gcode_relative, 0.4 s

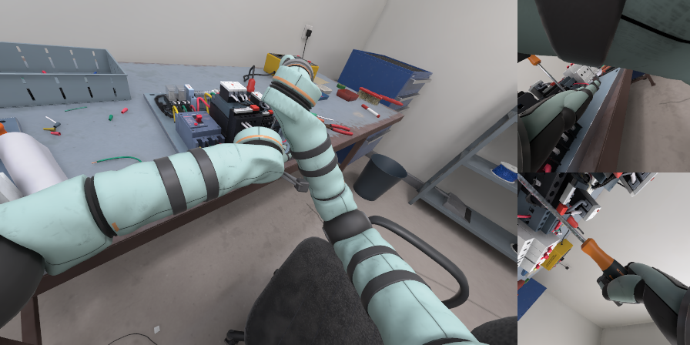R 730 -377 228, 29 -96 3, 94 30 16, 0, tips 31 65 77, 15 33 53, 5 34 54. L 621 -301 7, 10 -32 -94, -76 58 -28, 25, tips 47 -87 63, 22 -121 81, 3 -129 86. Base. Head -28 15. Camera 345 -45 316, 61 -45 -65, -41 -88 24

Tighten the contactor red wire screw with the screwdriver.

T1 G91 G1 X12.7 Y2.7 Z7.8 A0.0 B0.2 C12.8 S0.0
T2 G91 G1 X0.8 Y-0.2 Z-0.8
